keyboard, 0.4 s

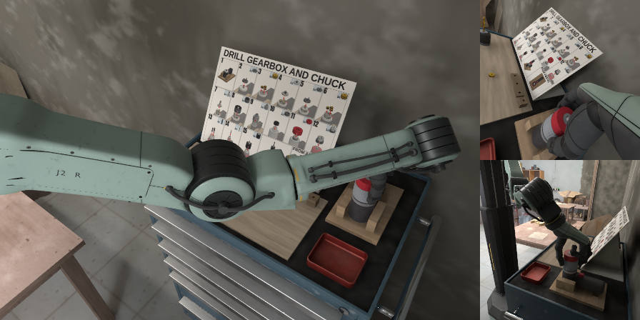R 261 596 551, 0 100 0, -2 0 100, 48, tips 19 22 149, 31 88 150, 8 88 150, -13 51 68. Base. Camera 711, -3 67 74, 100 5 0

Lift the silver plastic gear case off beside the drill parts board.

> r5 q1 x15 thumb 0 1 -1
